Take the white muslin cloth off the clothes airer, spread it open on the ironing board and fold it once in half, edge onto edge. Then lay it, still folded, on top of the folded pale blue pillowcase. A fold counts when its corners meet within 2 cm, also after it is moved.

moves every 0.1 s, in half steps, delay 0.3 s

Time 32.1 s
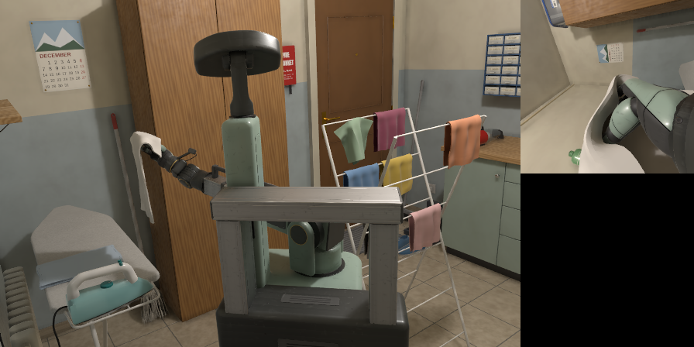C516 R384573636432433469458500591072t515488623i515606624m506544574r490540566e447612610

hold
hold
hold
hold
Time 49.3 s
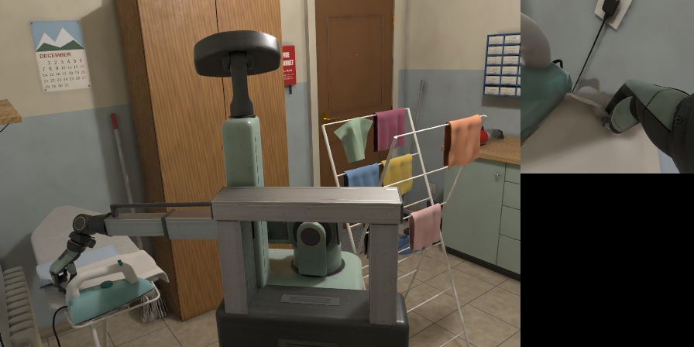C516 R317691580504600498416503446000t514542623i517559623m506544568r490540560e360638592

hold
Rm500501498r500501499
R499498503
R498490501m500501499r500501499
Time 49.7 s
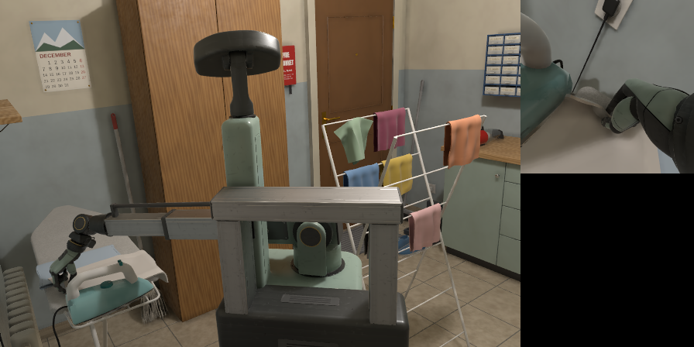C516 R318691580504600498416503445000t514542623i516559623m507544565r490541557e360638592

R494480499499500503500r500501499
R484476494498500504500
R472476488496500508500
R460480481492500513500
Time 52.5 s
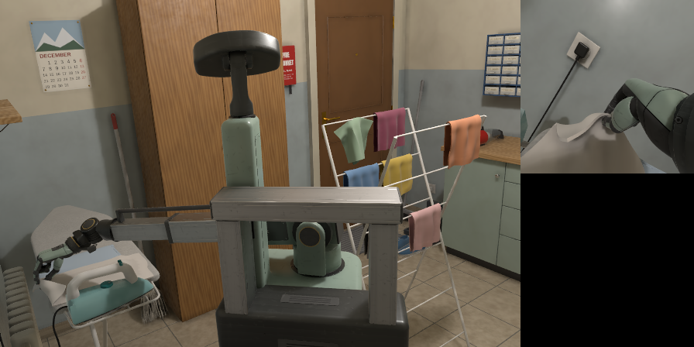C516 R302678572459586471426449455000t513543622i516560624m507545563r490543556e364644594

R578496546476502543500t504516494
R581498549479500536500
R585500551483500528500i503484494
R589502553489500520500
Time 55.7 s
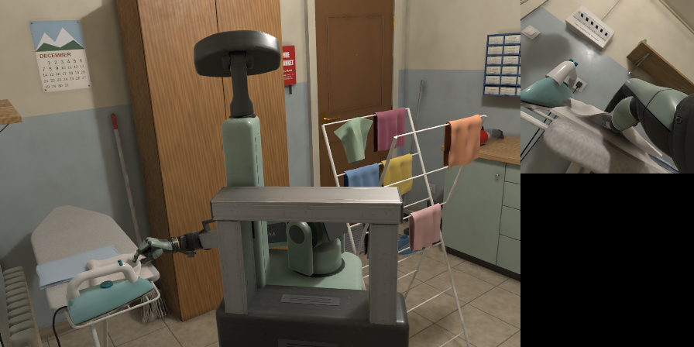C516 R371687613428551453456414474000t514545622i516561625m507545563r490543556e435676631

R503456501504500495500
R506452501504500495500
R509450503504500495500
R512454504
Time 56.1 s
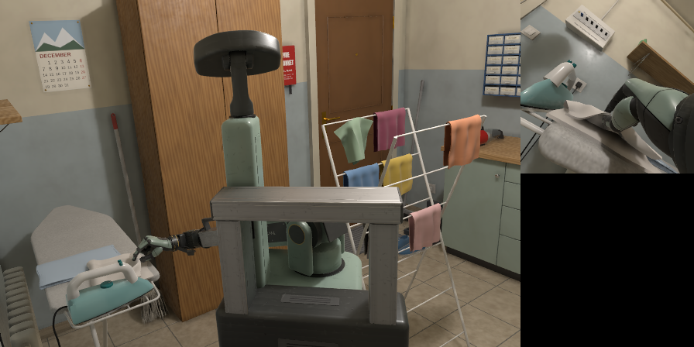C516 R371684613429552453455415473000t514545622i516561625m507545563r490543556e435674631

R511468505
hold
R504492502
hold
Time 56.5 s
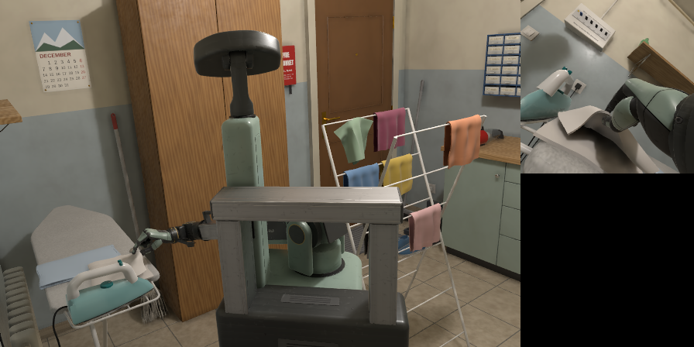C516 R372677614430555454453417472000t514545622i516561625m507545563r490543556e436666631

hold
hold
hold
hold
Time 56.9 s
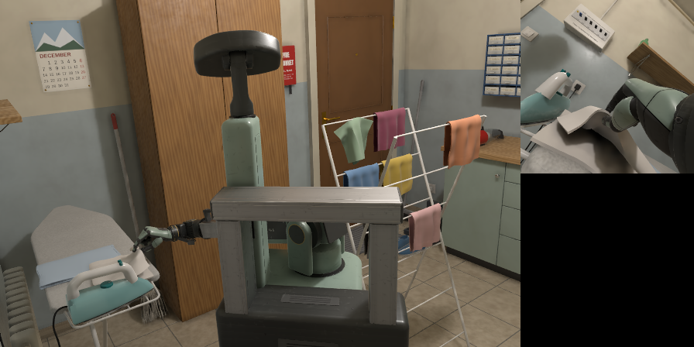C516 R372676614430555454453417472000t514545622i516561625m507545563r490543556e436664631

hold
hold
hold
hold
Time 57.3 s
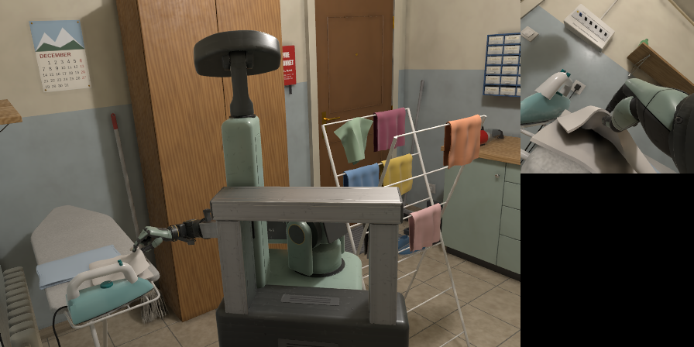C516 R372676614430555454453417472000t514545622i516561625m507545563r490543556e436664631

R504512502
R504526502499500503500
R506538501498500504500
R506544501496500505500
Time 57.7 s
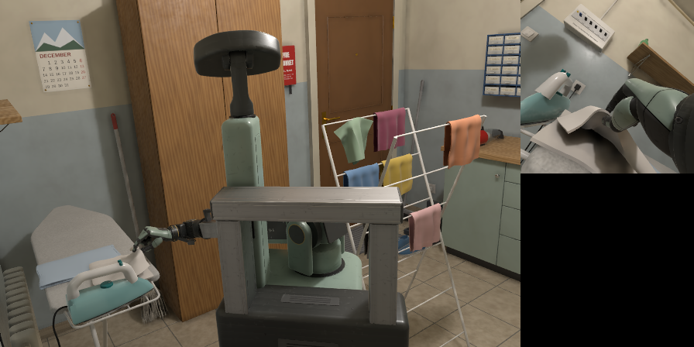C516 R372676614430555454453417472000t514545622i516561625m507545563r490543556e436664631

R506544501496500505500
R507540503496500505500
R504528502
hold
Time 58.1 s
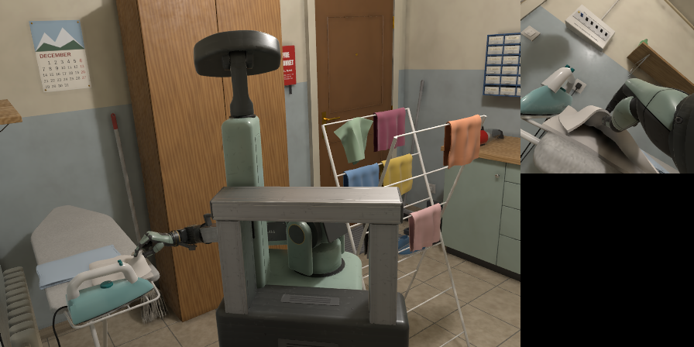C516 R373682614429553454454415473000t514545622i516561625m507545563r490543556e436669632

hold
R503500501
hold
hold
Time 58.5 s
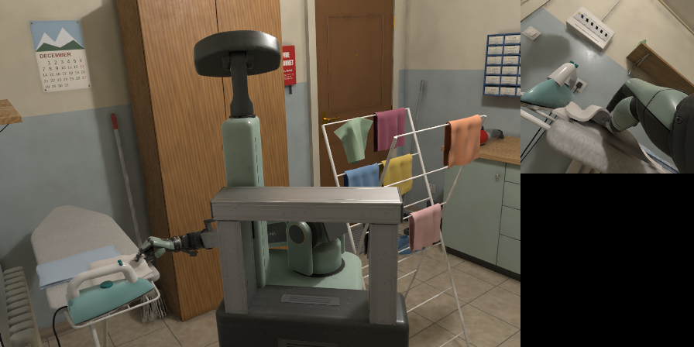C516 R373687614428551453456414474000t514545622i516561625m507545563r490543556e437675632

R501496502
R500494500
R497492499t503509496i502486496m500500502r500499502
R499490498t502497500i500494499m500500504r500499505
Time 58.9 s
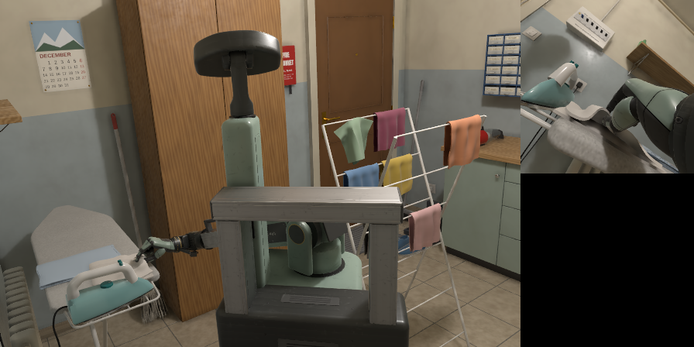C516 R373687614428551453456414474000t514545622i516561625m507545563r490543556e437676632

R499490498t501488502i499501501m500498508r500499507
R499490498t501489502i499501501m500499509r500500507
R499490498t502486502i499506501r500499505
R500490500t501495500i500501500r500499504
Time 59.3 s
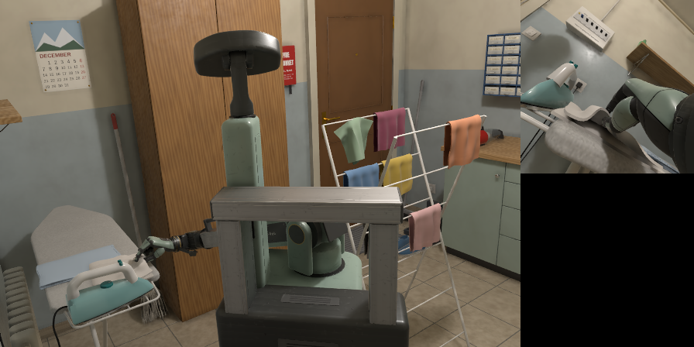C516 R373686614428551453456414474000t514541623i516560625m507545566r490542559e436675632

R503488501t500496500i499503500m500500502
R507488503t500501500i500500499
R518486509t500497500i500504500
R532484519t500499500i500501500
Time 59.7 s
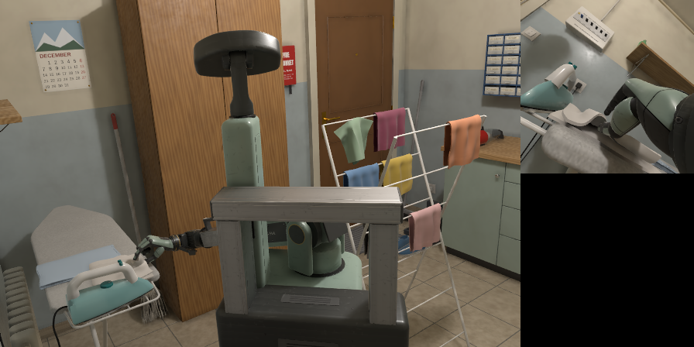C516 R372685613428551453456414474009t516529624i515563626m507544574r490541566e436674631

R545480527t500496500i500505500
R553476532502500499500t500499500i500502500
R551462528508502494500t500496500i500505500
R539446522518504483500t500499500i500501500
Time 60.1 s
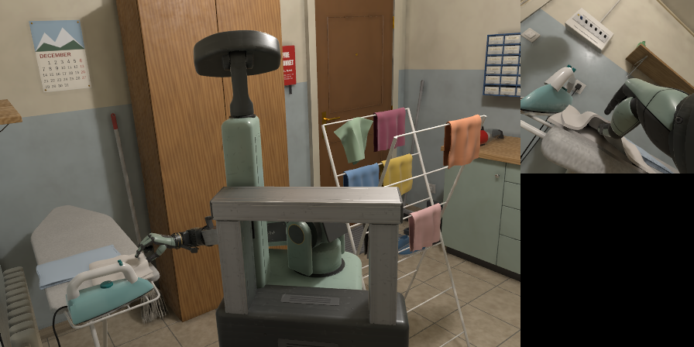C516 R375683615428551453456414474012t515527624i515565625m507543575r490541566e438672632

R514424507531504471500t500496500i500504500
R492408496541506460500t500499500i500501500
R473404492549508455500t500495500i500504500
R464406493554508451500t500498500i500501500
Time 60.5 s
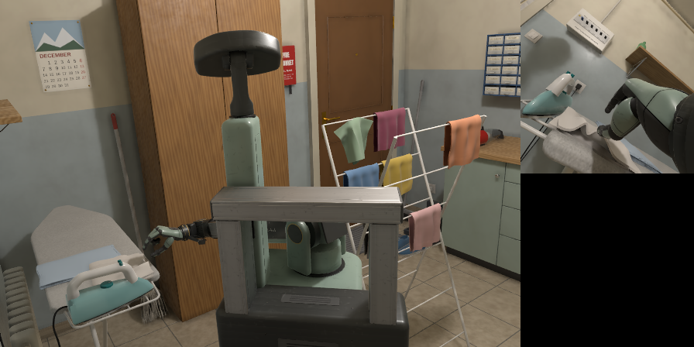C516 R382677619430557457451418470017t515525624i515569625m507543575r490541566e445666635

R457412498554510451500t500495500i499504500
R453418503554510451500t500499500i499501500
R448424506554510451500t500496500i500504500
R450430508554510451500t500499500i500501500
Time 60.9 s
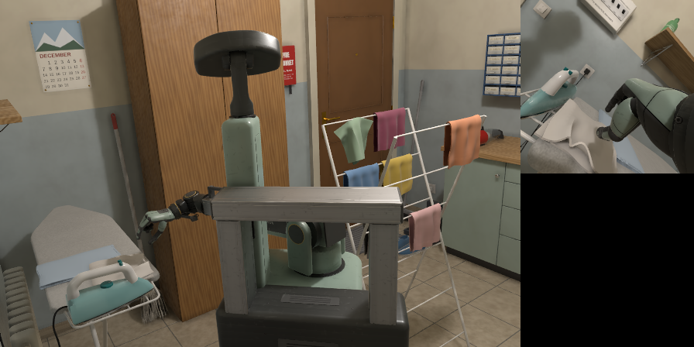C516 R378664619447582477433443453022t515521624i516572625m507543575r490541566e441640630

R452436508549508455500t500497500i500504500
R460446508543508461500
R473462506530506473500t500498500i500502500
hold
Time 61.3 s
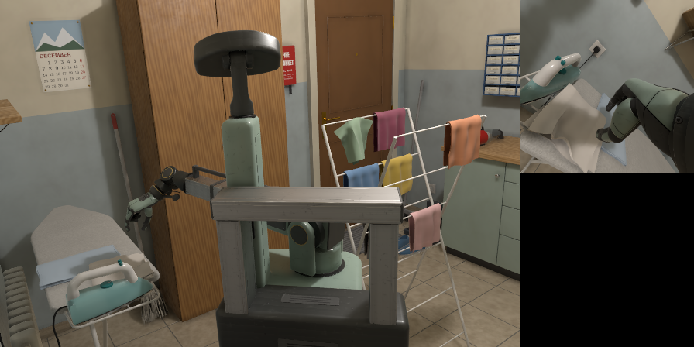C516 R371653620471596505419478445026t515518624i515575625m507543575r490541566e428615622

R497490502
hold
hold
hold
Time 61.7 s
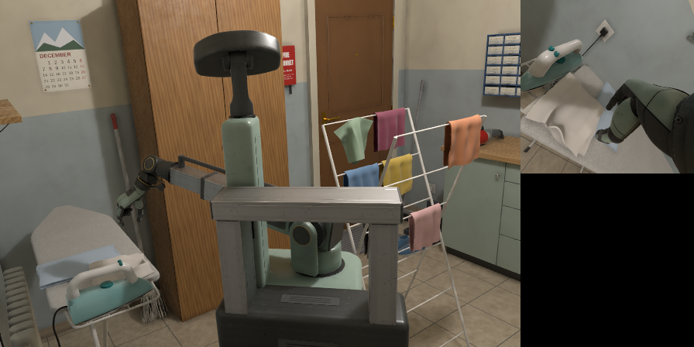C516 R367648622486597521416499446029t515516624i515578625m507543575r490541566e417602616

R504506499498512501500t500499500i500501500
R505512497495524503500
R507520495492536503500t500498500i500502500
R508524494492542503500i500501500
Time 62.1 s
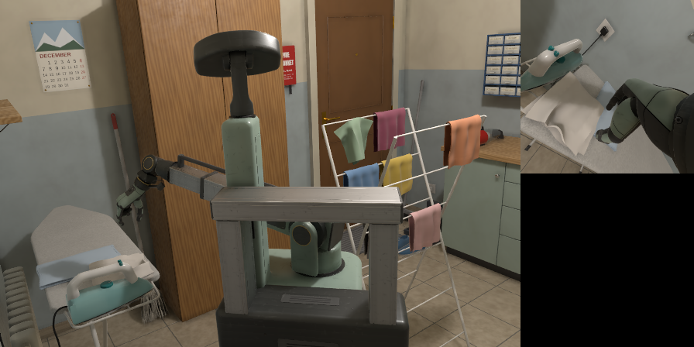C516 R367648622486597522416500446029t515516624i515578625m507543575r490541566e416602615

R508528494492546503500t500498500i500502500
R508530494492548503500i500501500
R508530494492550503500t500498500i500502500
R508528494492550503500
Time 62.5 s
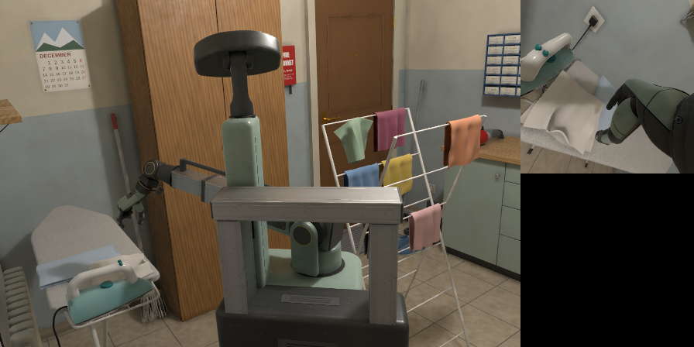C516 R368651621489597520407497463032t515515624i515579625m507543575r490541566e418605612

R508528494492550503500t500498500i500502500
R510528493491548501500
R510528493489548502500t500498500i500502500
R509528496491548504500
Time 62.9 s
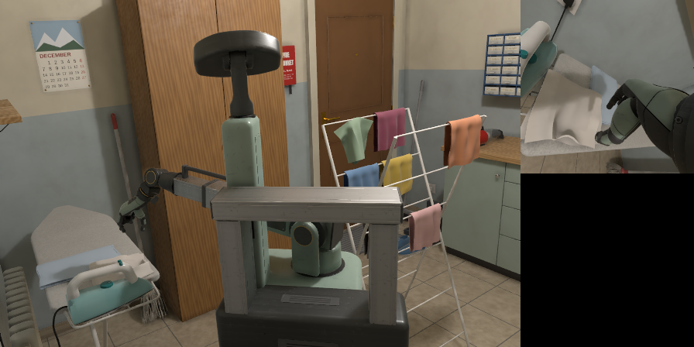C516 R369656620493598519401495490034t514513624i515581625m507543575r490541566e421609606

R509528496492550503500t501498500i500502500
R508528494492550503500
R508530494492550503500t500498500i500502500
R508528494492550503500t500498500
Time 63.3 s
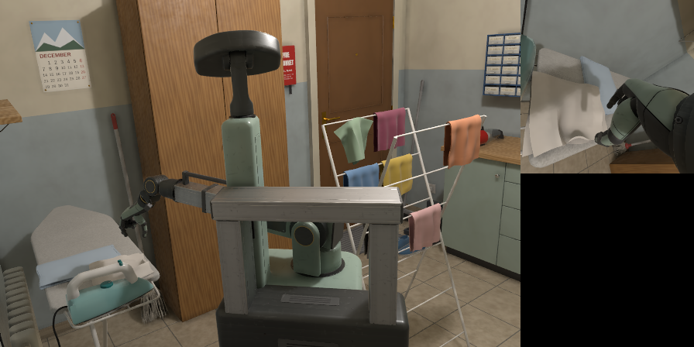C516 R370661619496599515402494516037t514511624i515583625m507543575r490541566e422614600

R508528494491550501500t500498500i500502500
R509528496491550501500
R509530496491548501500t500498500i500502500
R509530496492548503500
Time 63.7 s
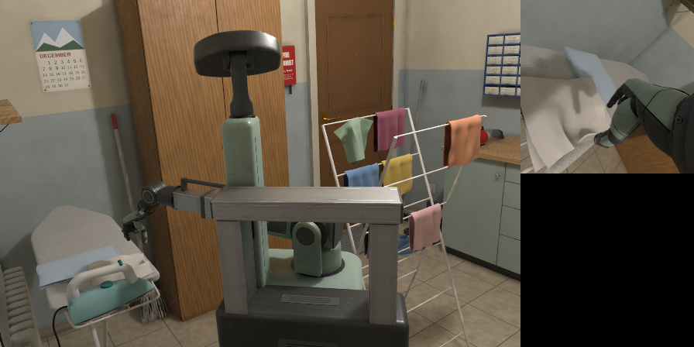C516 R371666618499599511410494543040t515509625i515585625m507543575r490541566e421618594

R509532496492550503500t500498500i500502500
R511534495492550503500t500498500
R510540493492548503500t500498500i500502500
R511544495492544503500
